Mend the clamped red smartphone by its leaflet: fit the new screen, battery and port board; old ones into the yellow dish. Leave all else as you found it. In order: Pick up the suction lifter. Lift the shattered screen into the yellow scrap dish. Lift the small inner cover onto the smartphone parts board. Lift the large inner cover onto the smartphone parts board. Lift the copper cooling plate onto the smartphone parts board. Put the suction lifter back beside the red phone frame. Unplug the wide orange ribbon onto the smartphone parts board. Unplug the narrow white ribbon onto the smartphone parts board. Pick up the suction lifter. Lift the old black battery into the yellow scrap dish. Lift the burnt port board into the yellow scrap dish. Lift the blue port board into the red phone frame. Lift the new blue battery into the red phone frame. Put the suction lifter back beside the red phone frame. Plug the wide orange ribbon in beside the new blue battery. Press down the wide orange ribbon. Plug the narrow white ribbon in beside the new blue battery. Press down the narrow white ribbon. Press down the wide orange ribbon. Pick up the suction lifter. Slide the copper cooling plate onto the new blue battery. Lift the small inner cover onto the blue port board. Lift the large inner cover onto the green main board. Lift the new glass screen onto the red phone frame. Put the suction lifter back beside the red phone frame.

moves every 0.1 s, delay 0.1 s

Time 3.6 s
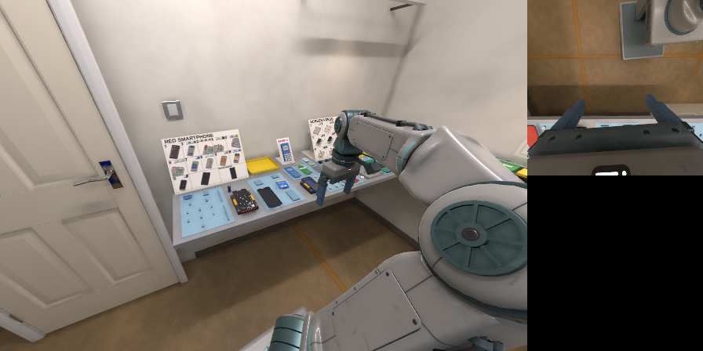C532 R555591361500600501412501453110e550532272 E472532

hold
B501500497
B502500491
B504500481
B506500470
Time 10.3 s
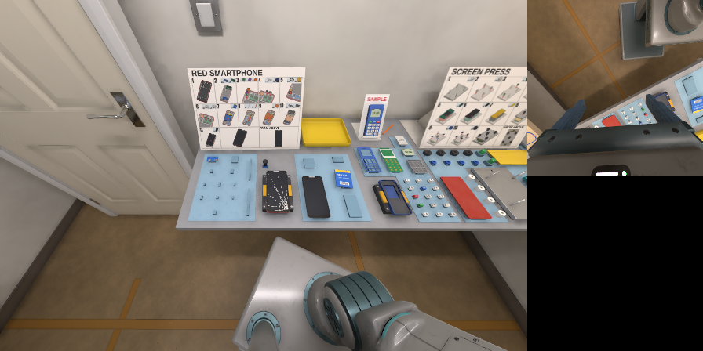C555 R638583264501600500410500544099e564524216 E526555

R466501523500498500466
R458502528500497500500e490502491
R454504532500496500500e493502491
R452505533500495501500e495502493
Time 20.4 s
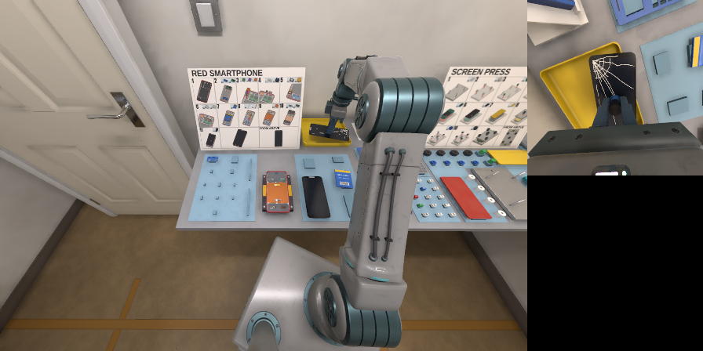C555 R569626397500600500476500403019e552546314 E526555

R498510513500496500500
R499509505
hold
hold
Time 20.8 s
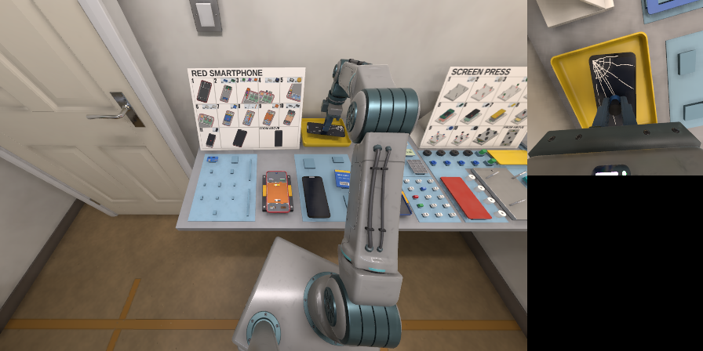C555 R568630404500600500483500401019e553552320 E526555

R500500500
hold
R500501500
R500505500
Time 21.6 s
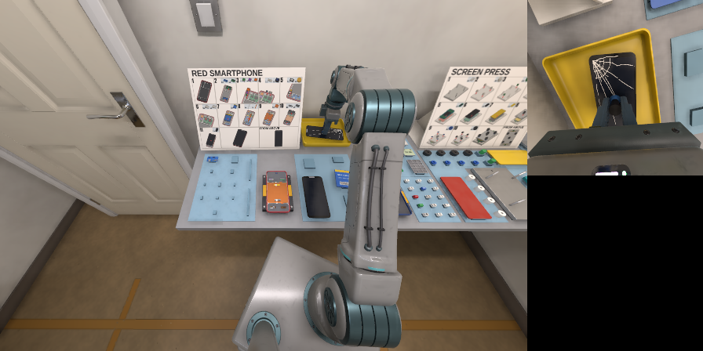C555 R568635404500600500482500402019e553553320 E526555

R500507500
R500505500
R500504500
R500504499504500499500
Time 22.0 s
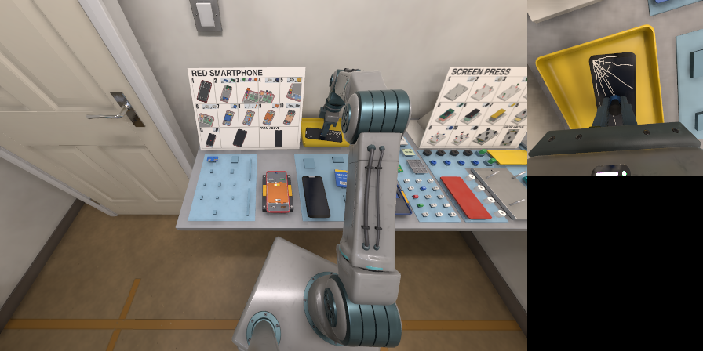C555 R568637404500600500482501402019e552554321 E526555

R500504499508500499500
R500504499510500498500
R500504499510500498500
R500504499510500498500
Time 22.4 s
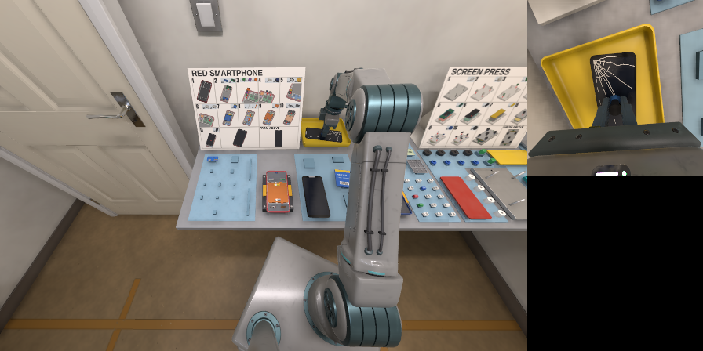C555 R568637404503599512482512402019e551549318 E526555

R500504499509500498500
R500501500506500499500
R500499500500500500500
R500495501492500502500
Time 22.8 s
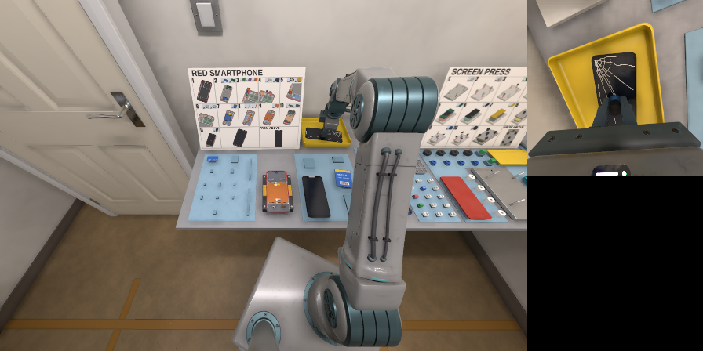C555 R568637404505597522482523404019e550544312 E526555

R500491501487500503500
R500493500490500502500
hold
R500499499499500500500
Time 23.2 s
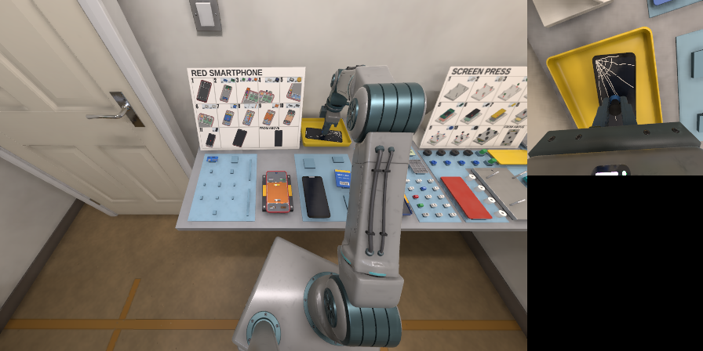C555 R568634404502600509482509402019e551548316 E526555

hold
hold
R500494500
R499488498500501500500
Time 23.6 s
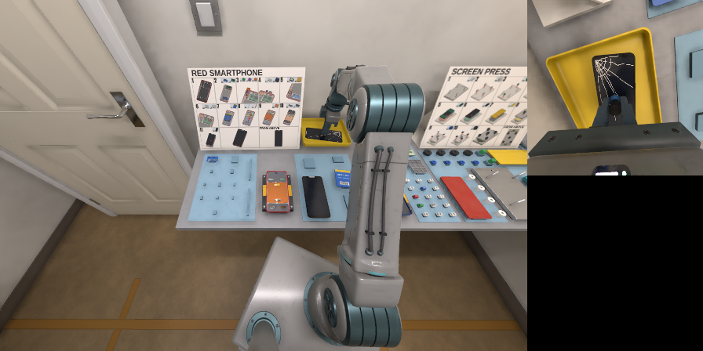C555 R568634404502600508482508402019e551549317 E526555

R493481489500505500500
R486479478500510500500
R479484467500514501500
R476493460499517501500
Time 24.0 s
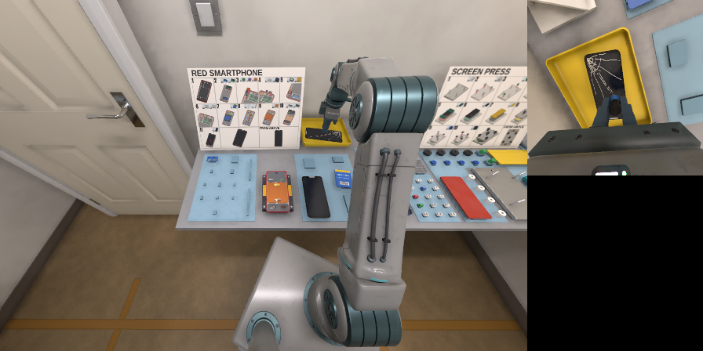C555 R564627398503600509472509404019e549544312 E526555

R475498457498519501500
R474499456498519501500
R474500456499519501500
R474500457499519501500e486482467
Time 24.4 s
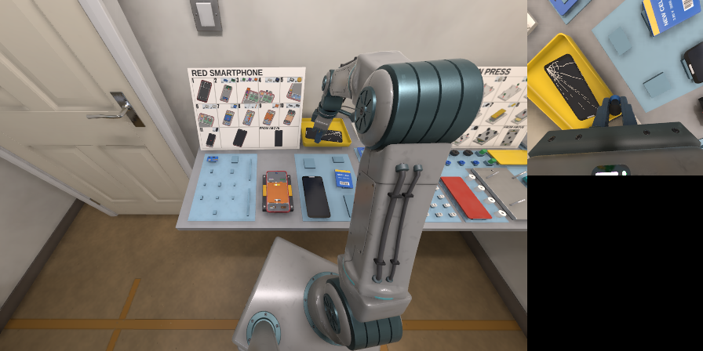C555 R553626380503600507448507415019e543533298 E526555

R474500457499519501500
R474500457498519501500
R475500457498519501500
R474500457499520502500
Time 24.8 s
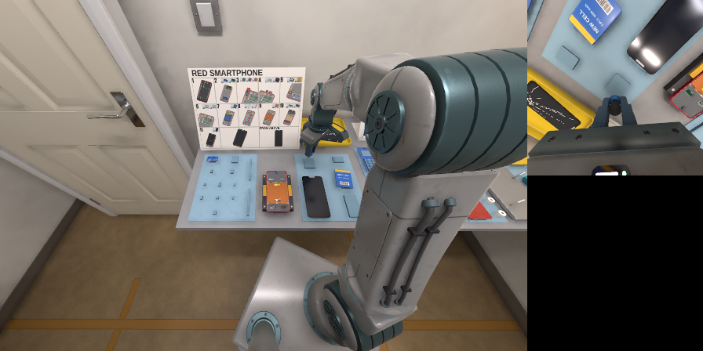C555 R542626362503600505426505433019e538526284 E526555

R473500457499520501500
R474499457499519501500
R474500458499519501500
R474500457498519502500
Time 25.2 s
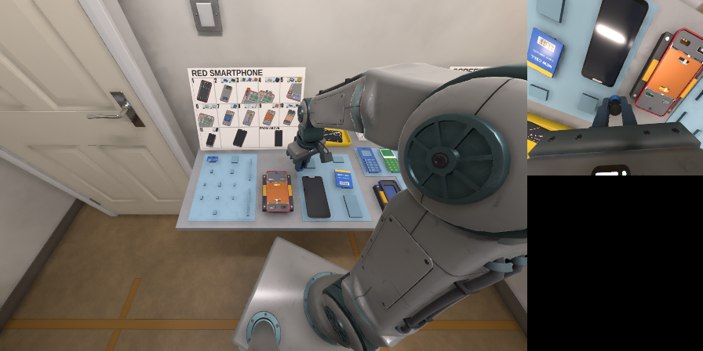C555 R531626344502600504410504456019e539521270 E526555

R474500457498519501500
R474500457499519501500
R474500458499519501500
R475500459499517501500
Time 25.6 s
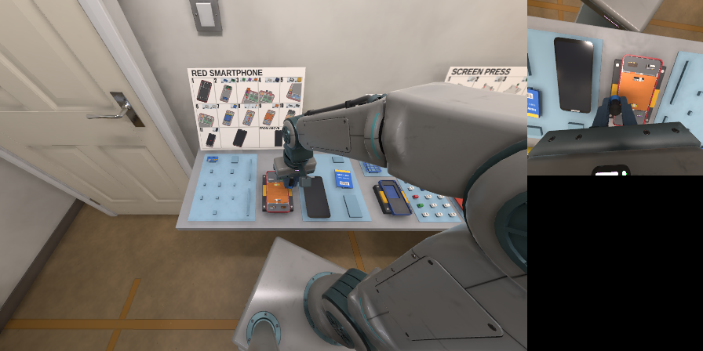C555 R520626326501600502402502482019e543518258 E526555

R478503465499514501500
R483506472499510501500
R490511484499505501500
R496513494
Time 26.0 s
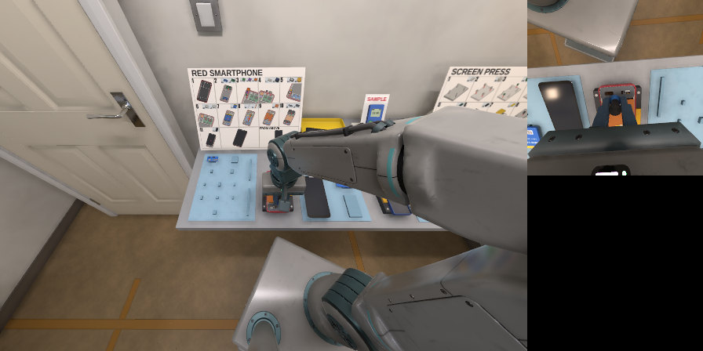C555 R511628313500600501400500500019e546518250 E526555

R499511499
R500507500
R500505500
R500504500
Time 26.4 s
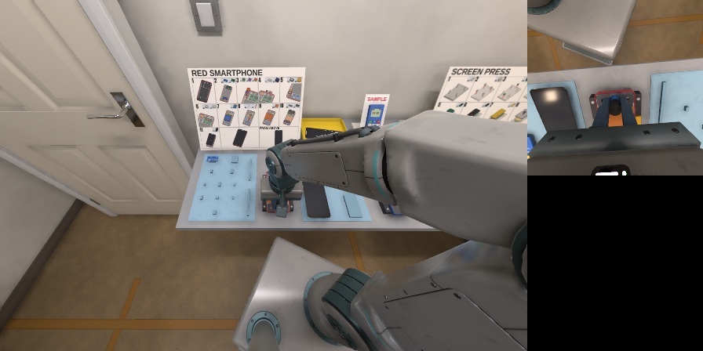C555 R511632312500600500400500500019e545518252 E526555

R500503500
hold
R500501500
R500499500
R500498500
R500496500
R500493500
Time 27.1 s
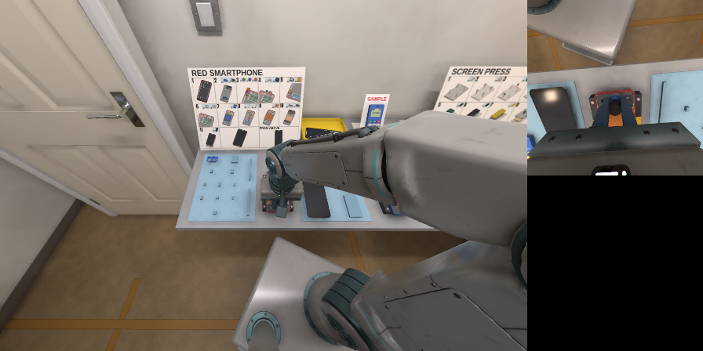C555 R511632312500600500400500500019e545518252 E526555

R500491500
R500494500
hold
hold
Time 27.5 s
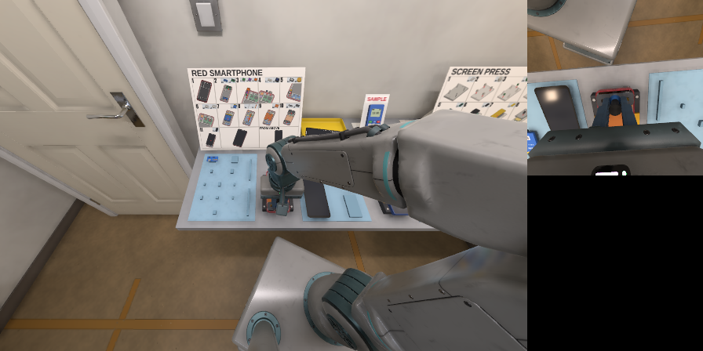C555 R511629312500600500400500500019e546518250 E526555

R503495502
R507491505
R517491514
R527494524
R536497532
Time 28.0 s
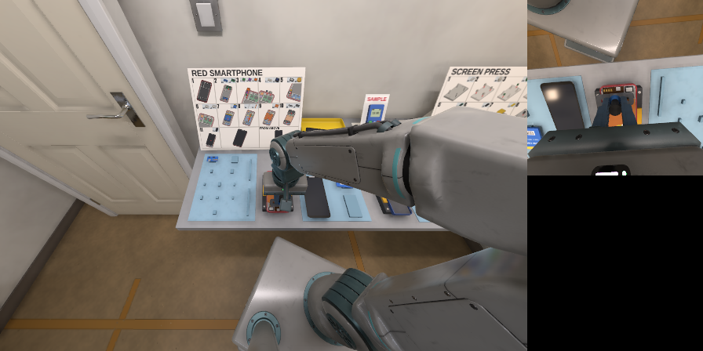C555 R514626315500600501400500500019e547518250 E526555

R541499535
R543500537
R542500537
R542500537
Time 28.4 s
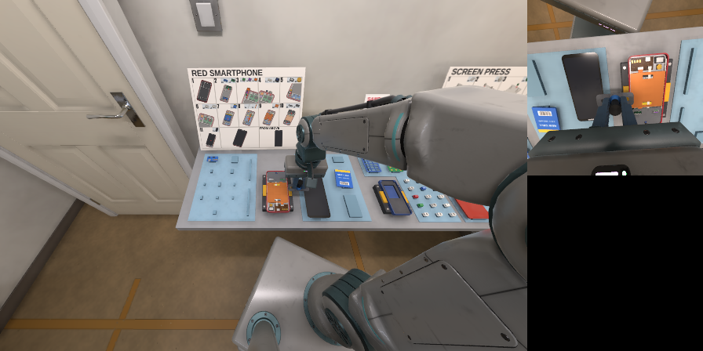C555 R530626329500600500400500500019e545518257 E526555

R543500537
R543500537e491508533
R542500537
R541500537
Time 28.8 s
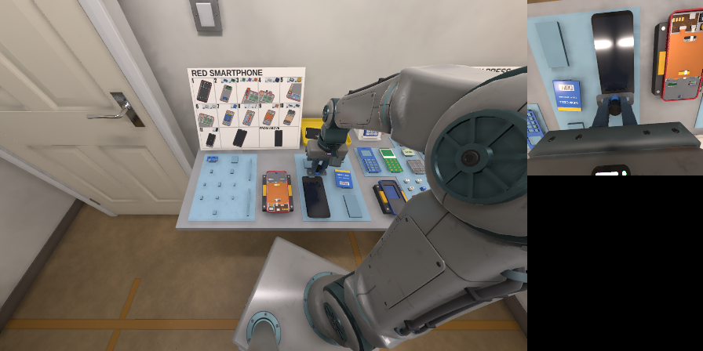C555 R549626344500600500400500501019e542521269 E526555

R543501537
R541503535
R537507532
R529513525
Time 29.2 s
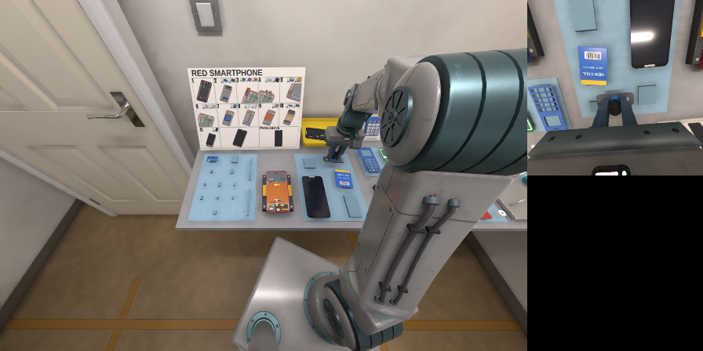C555 R566626359500600500400500500019e542526285 E526555

R520519518500499500500
R510519509
R504517503
R500511500
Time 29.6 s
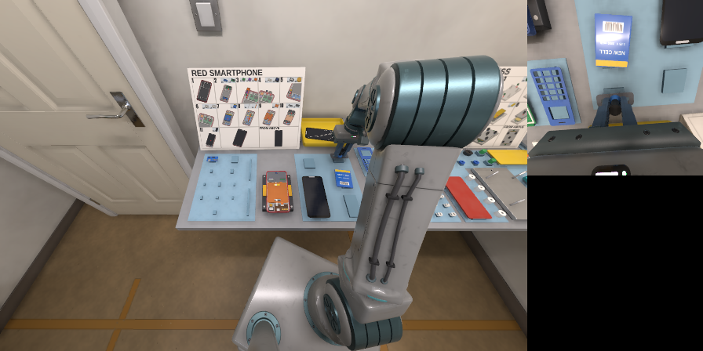C555 R575633367500600499400500500019e545532296 E526555

R499507500
R500505500
R500504500
R500504500500500504500
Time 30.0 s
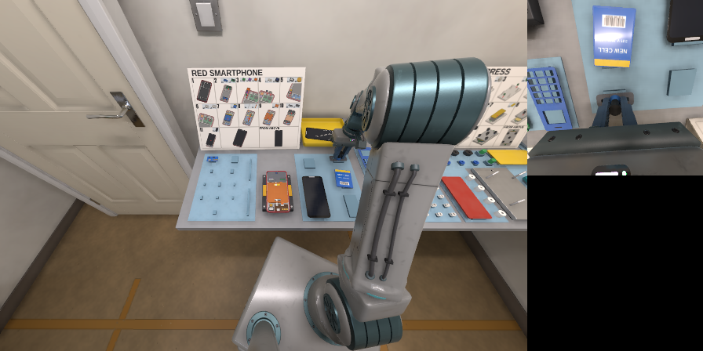C555 R576636367500600500400500500019e545533298 E526555

R500504500500500508500
R500503500500500511500
R500503500499500511500
R501503500499500511500
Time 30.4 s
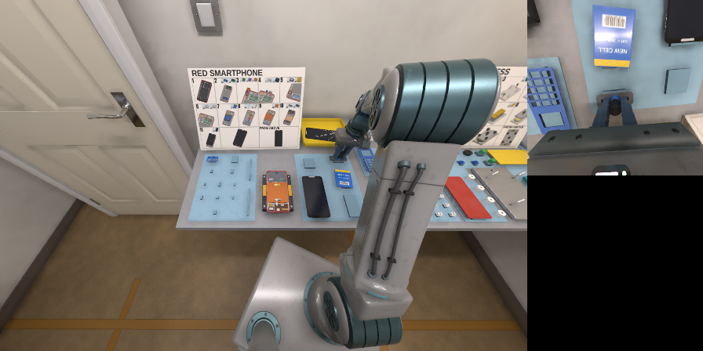C555 R576636367491600501400491500019e548533299 E526555

R501503500500500510500
R500501500500500506500
R500498500500500501500
R499494499500500493500
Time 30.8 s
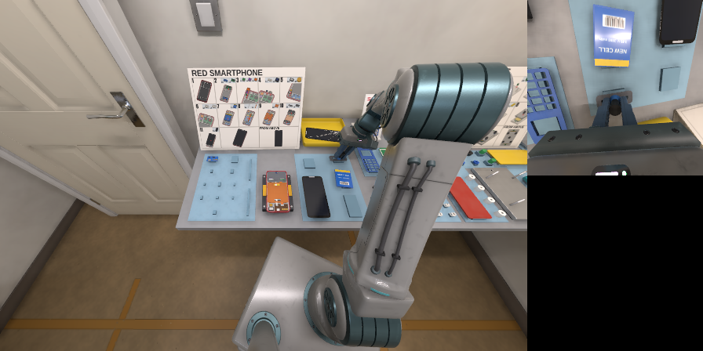C555 R576636367478598500402478500019e553534300 E526555

R499491499500500487500
R499493500500500489500
R500498501500500495500
R502500500
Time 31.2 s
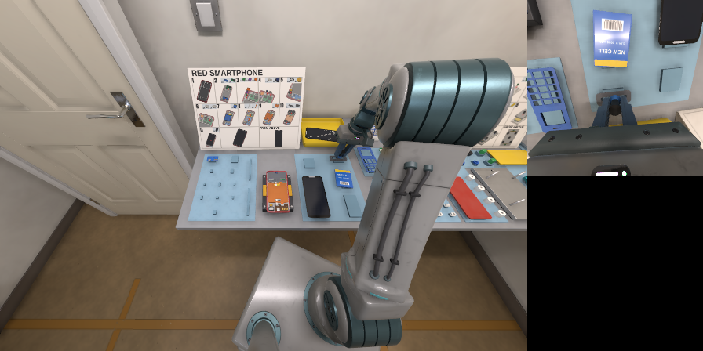C555 R575633367491600500400491500019e549532297 E526555

hold
hold
hold
R499495499
R495489498
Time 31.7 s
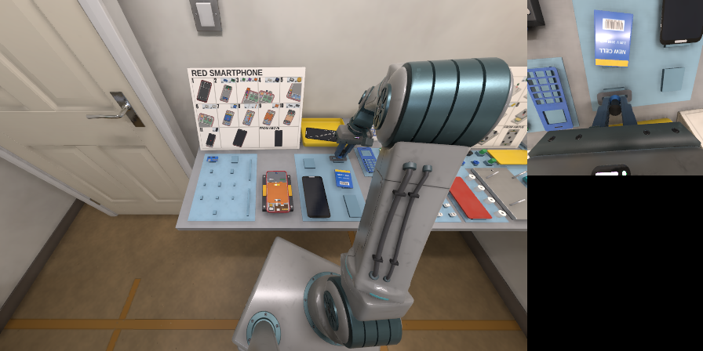C555 R576633367492600500400492500019e548532297 E526555

R485484494500500499500
R473484490
R461488484500500498500
R454494481
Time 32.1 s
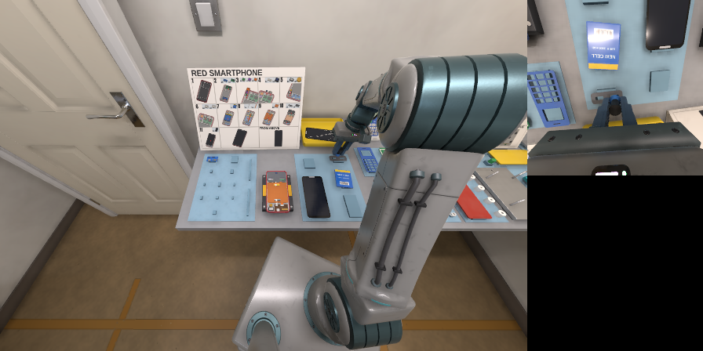C555 R570628365492600500400492500019e546529291 E526555

R450498480499500498500
R450499481499500498500
R450500481500500498500
R450500480
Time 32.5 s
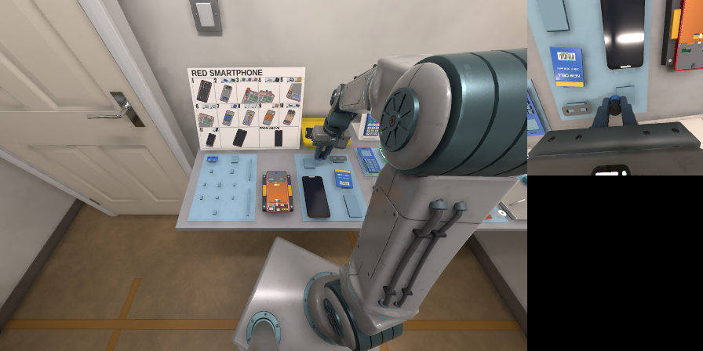C555 R549626357495600500400495500019e541524281 E526555

R450500480500500499500
R451500480500501498500
R453500481e488497487
R457500483500500499500
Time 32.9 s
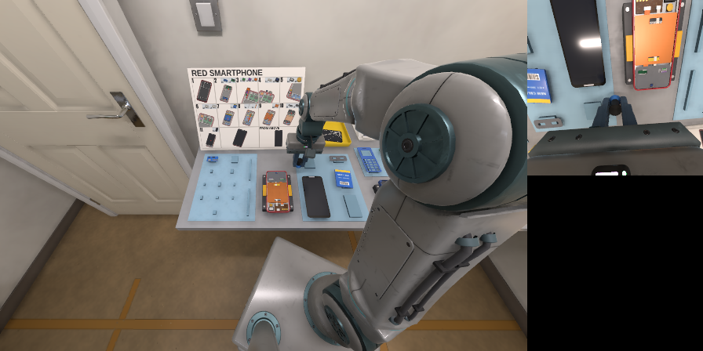C555 R528626349498600500400498501019e537522274 E526555

R464504486500500499500
R473507489500500499500
R484511493
R494513497
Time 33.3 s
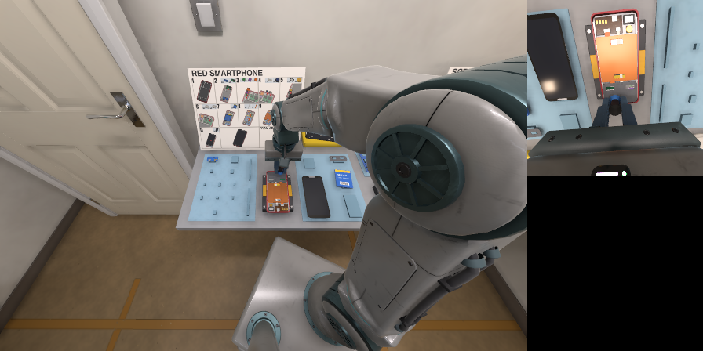C555 R513628343500600501400500501019e533522271 E526555

R499511500
R500506500
R500504500
R500504500
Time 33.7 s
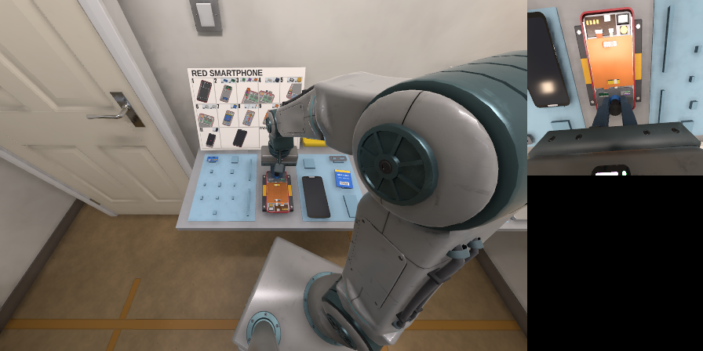C555 R511632342500600501400500501019e531523273 E526555

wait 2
R500502500
R500500500
R500499500
R500497500
R500493500
R501490500
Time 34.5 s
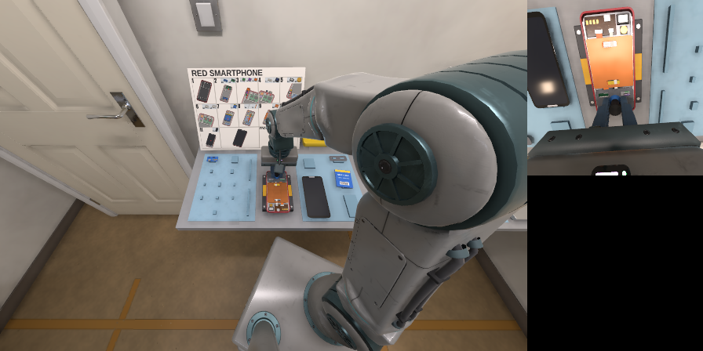C555 R511632342500600501400500501019e531523272 E526555

R501493500
hold
hold
hold
